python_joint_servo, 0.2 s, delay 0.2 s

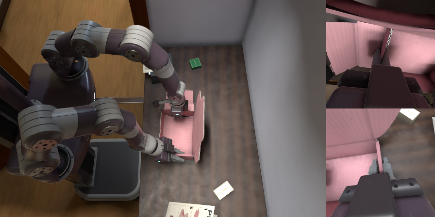R joints -22 29 75 72 33 -41 -10, 471 -106 31, 70 -10 -71, -7 -99 8, 18. L joints -13 59 14 90 0 17 9, 464 96 15, 2 0 -100, -7 -100 0, 6. Torso joints 814. Base. Camera 468 -394 1119, -6 43 -90, 100 1 -6
right.servo_j([-0.390, 0.503, 1.304, 1.260, 0.581, -0.720, -0.170])
right.gripper.move(0.018)
left.servo_j([-0.225, 1.023, 0.244, 1.566, -0.005, 0.293, 0.163])
left.gripper.move(0.006)
torso.move(0.814)
base.move(0.000, 0.000, 0.000)

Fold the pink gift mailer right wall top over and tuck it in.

right.servo_j([-0.399, 0.568, 1.302, 1.214, 0.610, -0.751, -0.176])
right.gripper.move(0.016)
left.servo_j([-0.228, 1.041, 0.254, 1.561, -0.006, 0.258, 0.170])
left.gripper.move(0.000)
torso.move(0.812)
